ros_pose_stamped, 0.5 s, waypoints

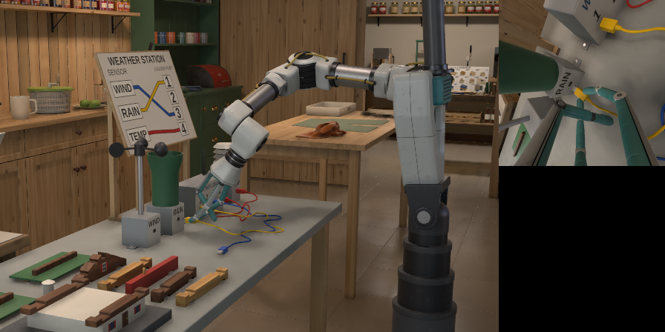R 632 93 811, 58 6 -81, -81 0 -58, 40, tips 0 53 154, 12 2 201, -13 3 201. Base. Camera -299 1773 1305, 41 -90 -18, -91 -41 1
pose: {position: {x: 0.6324, y: 0.0926, z: 0.8106}, orientation: {x: -0.679, y: 0.667, z: -0.196, w: 0.234}}
gripper: {position: 0.0396}
thumb: {thumb_x: 0.0000, thumb_y: 0.0532, thumb_z: 0.1543}
index: {index_x: 0.0116, index_y: 0.0021, index_z: 0.2007}
middle: {middle_x: -0.0132, middle_y: 0.0033, middle_z: 0.2012}
base: {forward: 0.0000, left: 0.0000, turn_left: 0.000}

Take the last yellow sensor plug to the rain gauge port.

pose: {position: {x: 0.6420, y: 0.0921, z: 0.8103}, orientation: {x: -0.679, y: 0.671, z: -0.187, w: 0.234}}
gripper: {position: 0.0247}
thumb: {thumb_x: 0.0000, thumb_y: 0.0531, thumb_z: 0.1544}
index: {index_x: -0.0028, index_y: 0.0013, index_z: 0.1966}
middle: {middle_x: 0.0022, middle_y: 0.0010, middle_z: 0.1968}
base: {forward: 0.0001, left: 0.0000, turn_left: 0.000}
